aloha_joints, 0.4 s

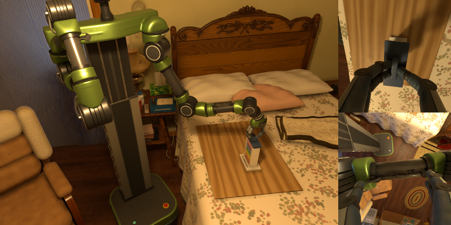R joints 0 79 129 0 111 0, 259 -220 1534, 0 0 -100, 100 0 0, 126, tips 0 -75 146, 12 74 147, -12 74 147. L joints 41 20 85 -14 -72 -157, 488 604 960, -3 -6 -100, 44 90 -7, 8, tips 0 12 144, 12 -13 146, -12 -13 146. Torso joints 730. Base. Camera 1205 -311 1881, -74 38 -55, 49 87 -7
[0.718, 0.355, 1.488, -0.241, -1.260, -2.738, 0.06, 0.000, 0.012, 0.144, 0.012, -0.013, 0.146, -0.012, -0.013, 0.146, 0.000, 1.385, 2.256, 0.000, 1.945, 0.000, 1.00, 0.000, -0.075, 0.146, 0.012, 0.074, 0.147, -0.012, 0.074, 0.147, 0.730, 0.000, 0.000, 0.000]

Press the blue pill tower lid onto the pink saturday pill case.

[0.717, 0.352, 1.476, -0.242, -1.243, -2.734, 0.00, 0.000, -0.009, 0.133, 0.012, 0.008, 0.137, -0.012, 0.008, 0.137, 0.000, 1.384, 2.256, 0.000, 1.945, 0.000, 1.00, 0.000, -0.075, 0.146, 0.012, 0.074, 0.147, -0.012, 0.074, 0.147, 0.730, 0.000, 0.000, 0.000]
